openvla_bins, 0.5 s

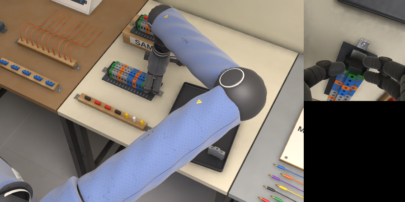R 2 -70 1692, -16 51 84, -17 83 -54, 32, tips 0 -28 159, 15 24 160, -15 29 161. Base. Camera 2181, -2 -60 -80

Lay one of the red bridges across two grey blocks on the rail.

123 125 119 128 130 129 51 128 128 127 128 129 128 128 128 128 128 128 128
